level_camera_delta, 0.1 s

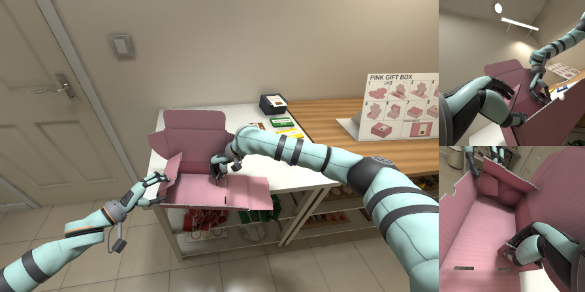R 4 510 387, 2 98 -22, -85 13 51, 0, tips 14 35 102, 17 44 103, 2 44 102. L -160 458 300, 69 55 47, -22 78 -59, 44, tips 15 -15 105, 18 -73 105, 4 -71 105. Base. Head -8 38. Camera 1411, 1 68 73, 100 -1 0

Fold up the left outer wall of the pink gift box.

R502511500498500499500t505531481i499481489m502492497 L500503501499501501518t497515499i501494500m500499500 B500500500
